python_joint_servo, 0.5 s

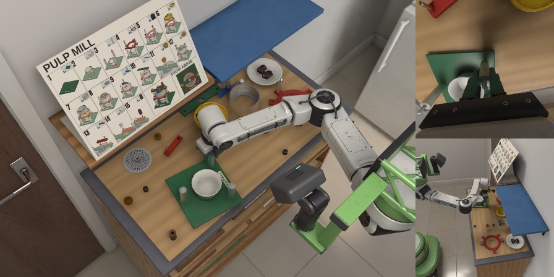R joints 34 82 -92 106 82 -90 -103, 855 108 99, 0 0 -100, -9 -100 0, 23. Torso joints 398. Base. Camera 341 601 1359, 39 -36 -85, -68 -74 0
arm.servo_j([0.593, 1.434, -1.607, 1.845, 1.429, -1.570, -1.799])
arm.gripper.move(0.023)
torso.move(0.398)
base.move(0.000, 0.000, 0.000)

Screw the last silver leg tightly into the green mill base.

arm.servo_j([0.592, 1.381, -1.573, 1.843, 1.385, -1.618, -0.853])
arm.gripper.move(0.000)
torso.move(0.399)
